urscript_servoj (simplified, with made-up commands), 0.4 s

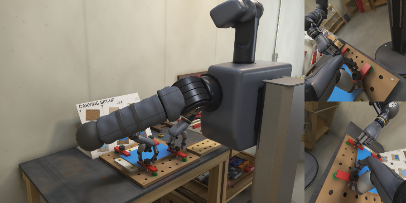R joints 51 38 -76 110 69 -54 -19, 413 -27 54, 0 0 -100, 11 99 0, 35, tips 17 21 124, 23 72 126, 6 72 125, -11 43 56, -22 42 51. L joints 49 58 -73 110 97 -60 -63, 388 172 54, -1 1 -100, 21 98 1, 36, tips 15 -21 125, 24 -73 126, 6 -72 125, -10 -41 63, -22 -40 57. Torso joints 790. Base. Camera -507 762 628, 79 -55 -26, -57 -82 0
right: servoj([0.8896, 0.6657, -1.3308, 1.9156, 1.2083, -0.9387, -0.3397])
right: rq_move(161)
right: set_thumb([0.017, 0.021, 0.124])
right: set_index([0.023, 0.072, 0.126])
right: set_middle([0.006, 0.072, 0.125])
right: set_ring([-0.011, 0.043, 0.056])
right: set_little([-0.022, 0.042, 0.051])
left: servoj([0.8595, 1.0060, -1.2687, 1.9122, 1.6874, -1.0530, -1.0912])
left: rq_move(158)
left: set_thumb([0.015, -0.021, 0.125])
left: set_index([0.024, -0.073, 0.126])
left: set_middle([0.006, -0.072, 0.125])
left: set_ring([-0.010, -0.041, 0.063])
left: set_little([-0.022, -0.040, 0.057])
set_torso([0.790])
set_base([0.000, 0.000, 0.0000])

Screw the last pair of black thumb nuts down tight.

right: servoj([1.0152, 0.5142, -1.3755, 1.6337, 1.6855, -1.2321, -1.2069])
right: rq_move(160)
right: set_thumb([0.015, 0.021, 0.124])
right: set_ring([-0.010, 0.040, 0.062])
right: set_little([-0.021, 0.040, 0.058])
left: servoj([0.5745, 1.1138, -1.0734, 2.1596, 1.0796, -0.8026, -0.1227])
left: set_ring([-0.010, -0.040, 0.065])
left: set_little([-0.021, -0.039, 0.059])
set_torso([0.789])
set_base([0.000, 0.000, -0.0004])
